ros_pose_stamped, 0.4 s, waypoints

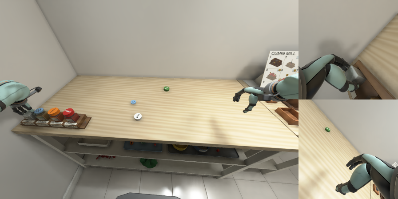R 489 -373 176, 0 0 -100, 100 -1 0, 56, tips 13 5 104, 18 73 105, 3 73 105. L 470 701 67, 1 0 -100, -2 -100 0, 41, tips 13 -11 105, 18 -65 105, 3 -65 105. Base. Camera 158 7 495, 73 5 -68, 6 -100 -1
right_pose: {position: {x: 0.4893, y: -0.3727, z: 0.1762}, orientation: {x: -0.710, y: -0.704, z: -0.002, w: 0.000}}
right_gripper: {position: 0.0556}
right_thumb: {thumb_x: 0.0126, thumb_y: 0.0050, thumb_z: 0.1043}
right_index: {index_x: 0.0180, index_y: 0.0731, index_z: 0.1055}
right_middle: {middle_x: 0.0033, middle_y: 0.0734, middle_z: 0.1054}
left_pose: {position: {x: 0.4700, y: 0.7011, z: 0.0671}, orientation: {x: -1.000, y: 0.009, z: -0.003, w: 0.001}}
left_gripper: {position: 0.0410}
left_thumb: {thumb_x: 0.0132, thumb_y: -0.0112, thumb_z: 0.1046}
left_index: {index_x: 0.0175, index_y: -0.0648, index_z: 0.1054}
left_middle: {middle_x: 0.0033, middle_y: -0.0648, middle_z: 0.1054}
base: {forward: 0.0000, left: 0.0000, turn_left: 0.000}

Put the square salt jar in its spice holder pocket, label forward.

right_pose: {position: {x: 0.4896, y: -0.3728, z: 0.1759}, orientation: {x: -0.710, y: -0.704, z: -0.002, w: 0.000}}
right_gripper: {position: 0.0555}
right_thumb: {thumb_x: 0.0128, thumb_y: 0.0051, thumb_z: 0.1043}
right_index: {index_x: 0.0180, index_y: 0.0729, index_z: 0.1055}
right_middle: {middle_x: 0.0033, middle_y: 0.0732, middle_z: 0.1054}
left_pose: {position: {x: 0.4710, y: 0.6999, z: 0.0663}, orientation: {x: -1.000, y: 0.010, z: -0.002, w: 0.000}}
left_gripper: {position: 0.0585}
left_thumb: {thumb_x: 0.0131, thumb_y: -0.0022, thumb_z: 0.1045}
left_index: {index_x: 0.0174, index_y: -0.0773, index_z: 0.1054}
left_middle: {middle_x: 0.0033, middle_y: -0.0773, middle_z: 0.1054}
base: {forward: 0.0000, left: -0.0001, turn_left: 0.000}
